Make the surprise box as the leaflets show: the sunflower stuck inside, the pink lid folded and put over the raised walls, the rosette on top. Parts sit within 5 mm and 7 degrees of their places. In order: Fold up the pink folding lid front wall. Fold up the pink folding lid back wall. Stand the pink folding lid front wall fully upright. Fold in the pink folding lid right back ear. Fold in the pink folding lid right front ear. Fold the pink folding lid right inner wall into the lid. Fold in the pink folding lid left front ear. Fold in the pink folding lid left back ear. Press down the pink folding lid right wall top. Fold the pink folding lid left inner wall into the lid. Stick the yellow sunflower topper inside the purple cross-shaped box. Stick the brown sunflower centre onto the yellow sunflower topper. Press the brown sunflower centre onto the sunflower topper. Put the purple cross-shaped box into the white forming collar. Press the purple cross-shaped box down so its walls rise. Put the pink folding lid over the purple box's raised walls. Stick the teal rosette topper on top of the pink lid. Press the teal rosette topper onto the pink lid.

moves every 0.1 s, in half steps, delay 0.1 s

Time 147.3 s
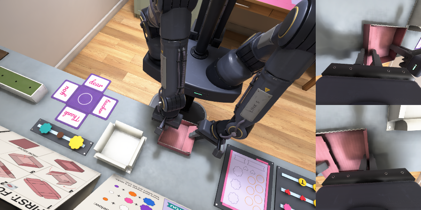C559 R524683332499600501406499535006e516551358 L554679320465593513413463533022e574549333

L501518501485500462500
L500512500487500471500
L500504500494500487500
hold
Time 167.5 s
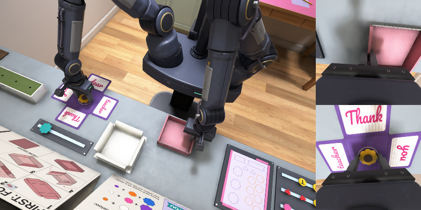C559 R433683365500600500407500537055e455553390 L555683320500600500406500535006e549553353

hold
R501484501500500500494
R501458501
R503438500
R504434502
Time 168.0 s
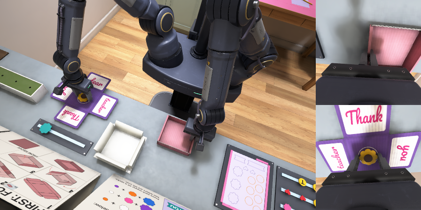C559 R433678365500600500407500537055e459548394 L555683320500600500406500535006e549553353

R509436495
R515446484
R529460466
R545482449
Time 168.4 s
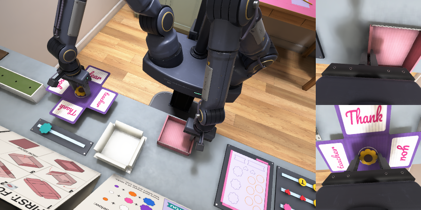C559 R435665363500600500407500537055e465542398 L555683320500600500406500535006e549554353

R556494439
R559498437500502500500
R559498434
R556500437
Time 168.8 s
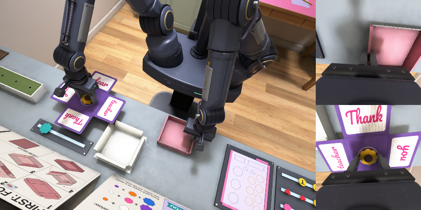C559 R447664349500600501407500538055e469543390 L555683320500600500406500535006e549553353

R557500435
R557498435
R560498435
R559498437
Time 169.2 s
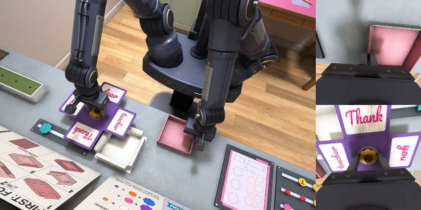C559 R457664336500600501407500538055e473544382 L555683320500600500406500535006e549553353

R556498437
R557498435
R557498435
R556498437497502500500
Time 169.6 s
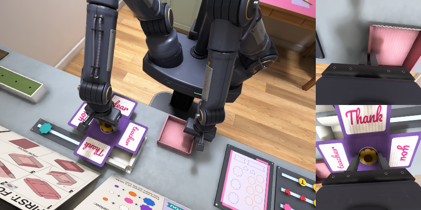C559 R471664320500600501407500538055e480547371 L555683320500600500406500535006e549553353

R550506445
R536520462
R520522480500500500500
hold
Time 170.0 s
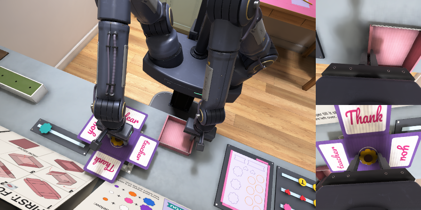C559 R480667310500600500408500538055e485551363 L555683320500600500406500535006e549553353

R501500501
hold
hold
hold
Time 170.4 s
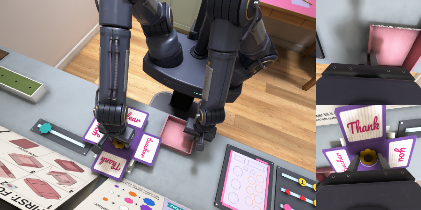C559 R481667309500600500408500538055e485552363 L555683320500600500406500535006e549553353

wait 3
R505500512500494500500
R509502522500490500500
R509504522500492500500
R509506516500494500500
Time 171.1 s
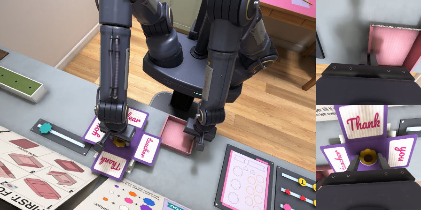C559 R482668312500600500406500534055e484550364 L555683320500600500406500535006e549553353

R507506510
R504506504
R501506501
R500506500
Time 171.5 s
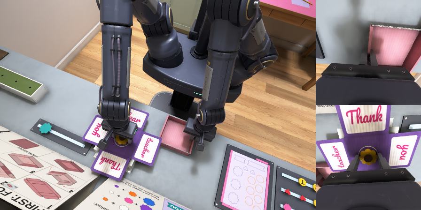C559 R483670314500600500405500532055e484551364 L555683320500600500406500535006e549553353

R499504499
R500506497
R499508496500502500500
R497510494500504500500
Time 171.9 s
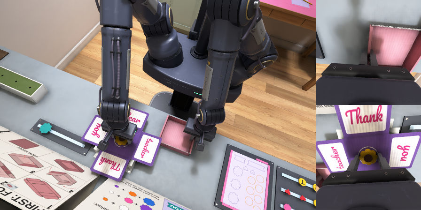C559 R482670313500600500405500533054e484552363 L555683320500600500406500535006e549553353

R496514493500504500500
R495516491500504500500
R496516493501504501500
R497516494501504501500
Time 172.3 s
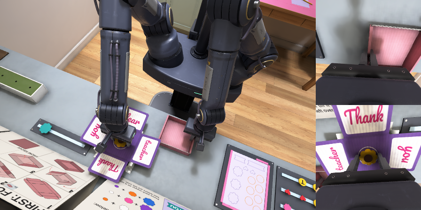C559 R481671311500600500407500535055e484553361 L555683320500600500406500535006e549554353

R499516496500504500500
R500518497
R500516500500500500500
hold
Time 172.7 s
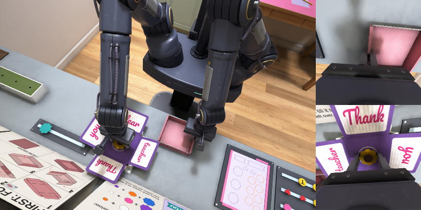C559 R481672310500600500407500538055e484554360 L555683320500600500406500535006e549554353

hold
R500508500500500500511
R500504500
R501504501
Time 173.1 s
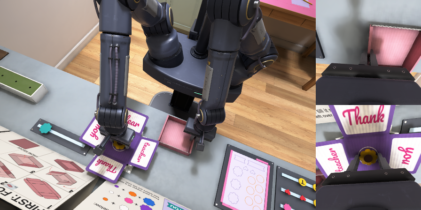C559 R481672309500600500407500538055e484554361 L555683320500600500406500535006e549554353

hold
R503504506497500500500
R502506509495500497500
R505512512492500494500
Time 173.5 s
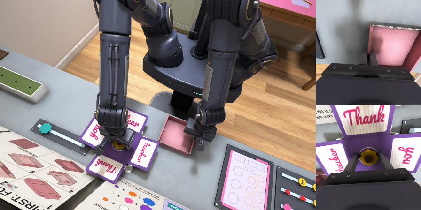C559 R481672309500600498407501538065e483553362 L555683320500600500406500535006e549553353

R505516514489500491500
R506522516491500492500
R506530516493502493500
R506534513
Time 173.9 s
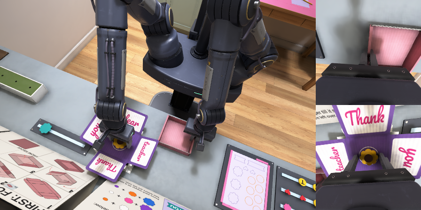C559 R481672310503600491407506537065e481552364 L555683320500600500406500535006e549553353

R506540513
R506540516
R508538517
R506534519
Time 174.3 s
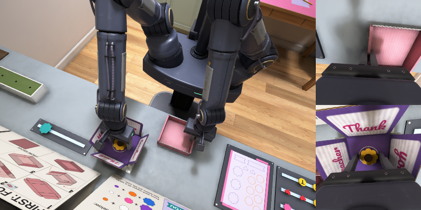C559 R481676310503599489407507536065e481554362 L555683320500600500406500535006e549553353

R506530516507502496500
R505534514511502498500
R504536510513502499500
R501538507513502499500
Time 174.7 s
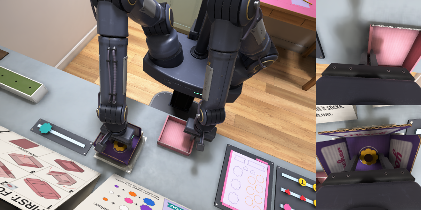C559 R481678310501600493407504536065e483556359 L556683320500600500406500535006e549554353

R500540503510502499500
R500530503507502499500
R501508501
hold
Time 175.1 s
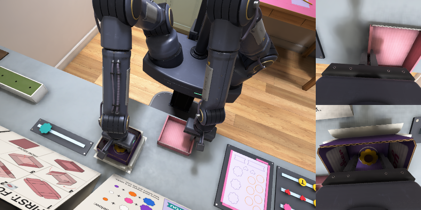C559 R481683310499600500407499537066e484560355 L555683320500600500406500535006e549554354

hold
R500500503500502500485
R500496503
R500494503
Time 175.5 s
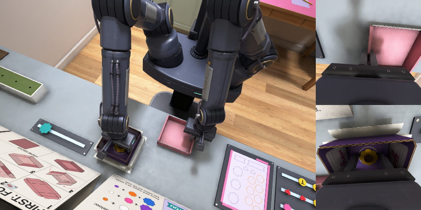C559 R481683310500600500407500538066e484560355 L555683320500600500406500535006e549553354

hold
hold
hold
R501496501
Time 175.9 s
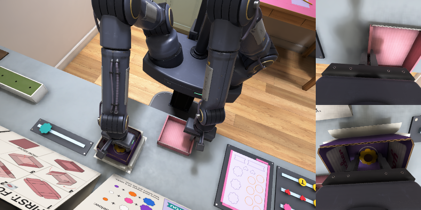C559 R480683310500600500408500538055e484560355 L555683320500600500406500535006e549553353

R501494501500498500494
R501494501
R500492500
hold
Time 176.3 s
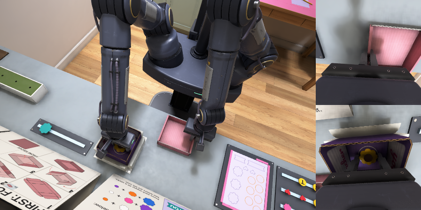C559 R480682310500600500407500537055e484559356 L555683320500600500406500535006e549553353

hold
hold
R503484500
R503474500
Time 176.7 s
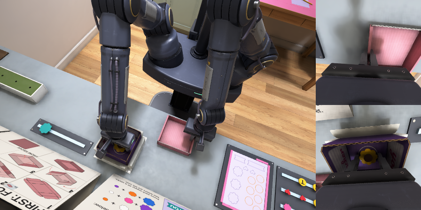C559 R480681310500600500407500537055e484558357 L555683320500600500406500535006e549553353

R503492503
R503516503
R501520501
R500514500
